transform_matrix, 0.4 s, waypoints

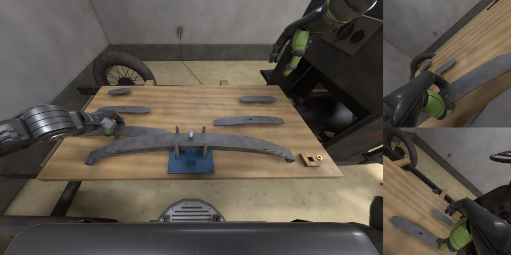R 482 -269 281, 0 0 -100, 100 2 0, 64, tips 15 7 124, 23 86 126, 6 86 125, -10 40 66, -21 39 59. L 388 282 67, 5 0 -100, -100 2 -5, 29, tips 15 -24 124, 23 -70 125, 6 -66 125, -10 -42 56, -22 -42 51. Base. Head 0 52. Camera 96 1 467, 61 0 -79, 0 -100 0
right matrix: -0.017 1.000 -0.004 0.482 1.000 0.017 -0.001 -0.269 -0.001 -0.004 -1.000 0.281; gripper: 0.064; thumb: 0.015 0.007 0.124; index: 0.023 0.086 0.126; middle: 0.006 0.086 0.125; ring: -0.010 0.040 0.066; little: -0.021 0.039 0.059
left matrix: -0.017 -0.999 0.051 0.388 -1.000 0.017 -0.002 0.282 0.001 -0.051 -0.999 0.067; gripper: 0.029; thumb: 0.015 -0.024 0.124; index: 0.023 -0.070 0.125; middle: 0.006 -0.066 0.125; ring: -0.010 -0.042 0.056; little: -0.022 -0.042 0.051
base: 0.000 0.000 0.000
head: -0.004 0.908

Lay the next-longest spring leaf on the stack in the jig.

right matrix: -0.017 1.000 0.003 0.482 1.000 0.017 -0.002 -0.269 -0.002 0.003 -1.000 0.262; little: -0.021 0.040 0.059
left matrix: 0.001 -0.999 0.042 0.380 -1.000 -0.002 -0.003 0.147 0.003 -0.042 -0.999 0.146; gripper: 0.014; thumb: 0.016 -0.036 0.121; index: 0.023 -0.064 0.124; middle: 0.006 -0.062 0.124; ring: -0.010 -0.043 0.055
